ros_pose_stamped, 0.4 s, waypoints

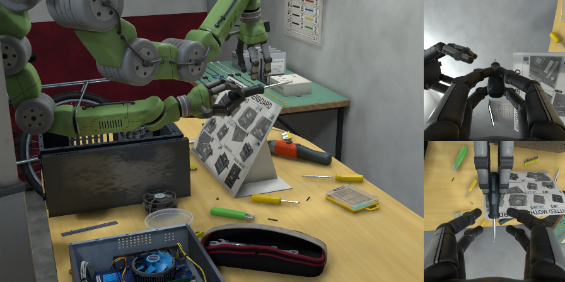R 642 -24 378, 19 11 -98, 20 97 14, 43, tips 19 -30 147, 18 30 146, -18 30 147, -18 -30 147. L 599 -4 314, 96 -24 12, 15 11 -98, 1, tips 20 10 144, 18 -7 145, -18 -7 145, -18 12 145. Base. Camera -385 -1315 759, 53 78 -34, 82 -57 -2
right_pose: {position: {x: 0.6417, y: -0.0236, z: 0.3778}, orientation: {x: 0.109, y: 0.988, z: 0.063, w: 0.088}}
right_gripper: {position: 0.0434}
right_thumb: {thumb_x: 0.0187, thumb_y: -0.0297, thumb_z: 0.1468}
right_index: {index_x: 0.0184, index_y: 0.0297, index_z: 0.1465}
right_middle: {middle_x: -0.0184, middle_y: 0.0298, middle_z: 0.1466}
right_ring: {ring_x: -0.0184, ring_y: -0.0300, ring_z: 0.1467}
left_pose: {position: {x: 0.5990, y: -0.0040, z: 0.3136}, orientation: {x: -0.369, y: 0.553, z: -0.554, w: 0.502}}
left_gripper: {position: 0.0009}
left_thumb: {thumb_x: 0.0199, thumb_y: 0.0096, thumb_z: 0.1443}
left_index: {index_x: 0.0184, index_y: -0.0072, index_z: 0.1450}
left_middle: {middle_x: -0.0184, middle_y: -0.0065, middle_z: 0.1449}
left_ring: {ring_x: -0.0184, ring_y: 0.0119, ring_z: 0.1455}
base: {forward: 0.0000, left: 0.0000, turn_left: 0.000}

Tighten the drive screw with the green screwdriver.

right_pose: {position: {x: 0.6417, y: -0.0239, z: 0.3804}, orientation: {x: 0.108, y: 0.989, z: 0.057, w: 0.085}}
right_gripper: {position: 0.0431}
right_thumb: {thumb_x: 0.0187, thumb_y: -0.0298, thumb_z: 0.1467}
right_index: {index_x: 0.0184, index_y: 0.0294, index_z: 0.1464}
right_middle: {middle_x: -0.0184, middle_y: 0.0302, middle_z: 0.1466}
right_ring: {ring_x: -0.0184, ring_y: -0.0310, ring_z: 0.1466}
left_pose: {position: {x: 0.5989, y: -0.0036, z: 0.3140}, orientation: {x: -0.369, y: 0.552, z: -0.554, w: 0.502}}
left_gripper: {position: 0.0000}
left_thumb: {thumb_x: 0.0180, thumb_y: -0.0099, thumb_z: 0.1335}
left_index: {index_x: 0.0184, index_y: 0.0245, index_z: 0.1240}
left_middle: {middle_x: -0.0184, middle_y: 0.0247, middle_z: 0.1240}
left_ring: {ring_x: -0.0184, ring_y: -0.0221, ring_z: 0.1244}
base: {forward: -0.0001, left: 0.0000, turn_left: 0.000}
